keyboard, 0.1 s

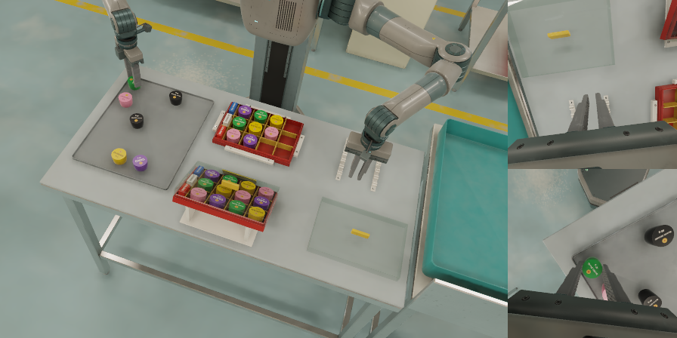R -347 1231 1257, 0 100 0, 57 0 -82, 47. L 428 1175 830, 0 100 0, -95 0 31, 17. Base. Camera 1277, 7 81 58, 100 -8 0

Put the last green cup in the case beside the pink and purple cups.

R> d4 r15 s3 q1 x4
